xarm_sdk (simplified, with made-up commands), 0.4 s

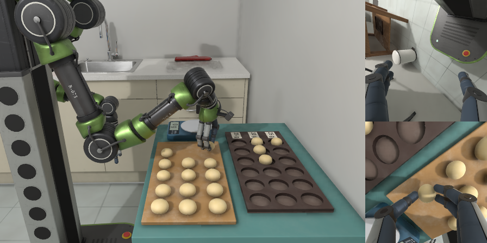R 520 -160 906, 0 0 -100, -56 -83 0, 29, tips 0 -23 145, 12 23 146, -12 24 147. L 147 129 713, 16 -63 -76, -19 74 -65, 126, tips 0 75 145, 12 -74 147, -12 -74 147. Base. Camera 383 -1051 1351, 5 93 -38, 100 -6 -2
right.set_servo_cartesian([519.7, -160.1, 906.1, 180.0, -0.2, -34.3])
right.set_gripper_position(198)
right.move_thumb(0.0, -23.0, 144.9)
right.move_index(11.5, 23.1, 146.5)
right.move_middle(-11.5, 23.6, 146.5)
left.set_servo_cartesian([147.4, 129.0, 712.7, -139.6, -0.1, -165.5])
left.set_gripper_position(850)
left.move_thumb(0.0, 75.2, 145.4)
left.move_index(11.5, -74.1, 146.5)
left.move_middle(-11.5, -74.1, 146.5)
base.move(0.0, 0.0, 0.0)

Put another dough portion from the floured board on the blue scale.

right.set_servo_cartesian([512.4, -74.8, 934.8, 180.0, -0.1, -34.3])
right.set_gripper_position(89)
right.move_thumb(0.0, -16.4, 143.5)
right.move_index(11.5, 16.9, 144.5)
right.move_middle(-11.5, 17.6, 144.5)
left.set_servo_cartesian([147.3, 129.1, 712.6, -139.6, -0.1, -165.5])
base.move(0.1, 0.1, 0.0)
